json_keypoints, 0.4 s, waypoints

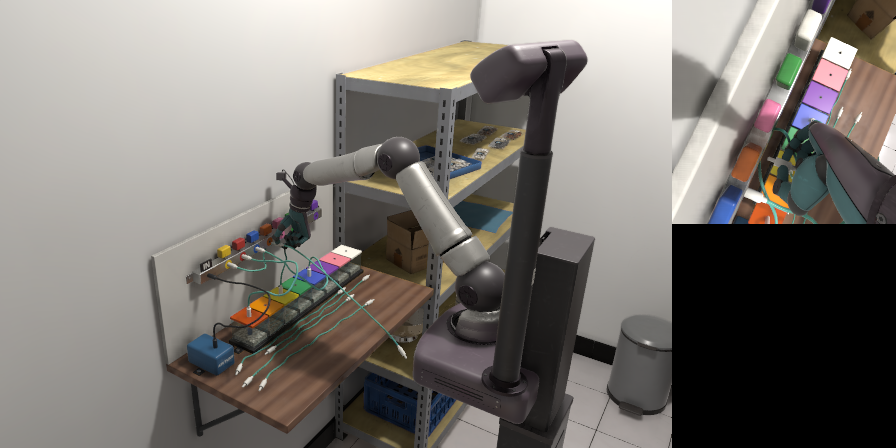R 702 -63 1068, 29 67 -68, -3 -71 -71, 0, tips 18 35 106, 19 56 108, 6 45 63, -10 43 56, -22 42 50. Base. Camera -328 1153 1854, 51 -76 -41, -83 -56 0
{"arm": {"points": [667.3, -143.1, 1150.1, 702.2, -55.5, 1075.2, 701.6, -69.9, 1060.8], "thumb": [18.0, 35.1, 105.8], "index": [18.6, 56.1, 107.7], "middle": [6.1, 44.7, 62.7], "ring": [-10.0, 43.3, 55.5], "little": [-22.0, 41.8, 50.4]}, "base": [0.0, 0.0, 0.000]}

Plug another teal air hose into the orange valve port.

{"arm": {"points": [672.9, -141.3, 1149.4, 712.4, -55.0, 1075.3, 711.3, -69.4, 1060.7], "thumb": [19.1, 42.3, 102.6], "index": [19.6, 49.9, 104.4], "middle": [6.1, 44.7, 62.9], "ring": [-10.2, 43.5, 55.4], "little": [-21.5, 41.4, 50.4]}}
